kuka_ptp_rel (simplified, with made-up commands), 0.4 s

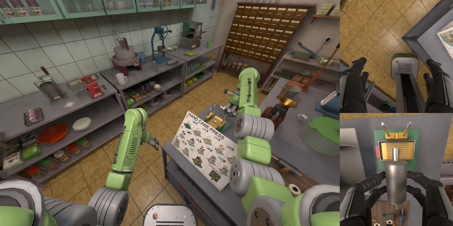R joints 19 49 41 16 50 -134 78, 650 -395 208, -1 0 -100, 68 -73 0, 40, tips 18 -28 146, 18 28 146, -18 28 146, -18 -28 146. L joints -8 -38 97 55 119 149 -143, 436 149 133, 0 0 -100, 0 -100 0, 126, tips 18 74 147, 18 -74 147, -18 -74 147, -18 74 147. Torso joints 722. Base. Camera 119 1 750, 69 1 -72, 1 -100 0

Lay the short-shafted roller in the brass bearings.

R: PTP_REL {A1 0.11, A2 -0.52, A3 0.74, A4 0.03, A5 0.27, A6 -0.31, A7 0.12}
R: GRIP(24.8)
L: PTP_REL {A1 -0.13, A2 -0.50, A3 0.23, A4 0.38, A5 -0.11, A6 0.08, A7 0.05}
SET_base({forward 43.9, left 45.7, turn_left 0.00})
